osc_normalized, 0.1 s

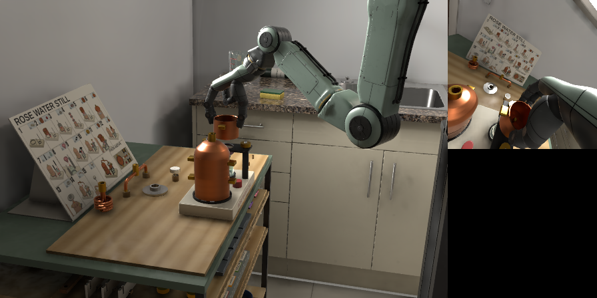R 488 -191 1075, 2 -1 -100, 96 -27 2, 63, tips 20 15 149, 31 98 150, 8 97 150, -14 51 67. Base. Camera 137 1228 1504, 23 -91 -33, -97 -25 1

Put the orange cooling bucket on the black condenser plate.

[0.000, -0.001, -0.007, 0.000, 0.000, 0.000, 0.15, 0.000, 0.000, 0.000, 0.000, 0.000, 0.000, 0.000, 0.000, 0.000, 0.000, 0.000, 0.000, 0.000, 0.000, 0.000]
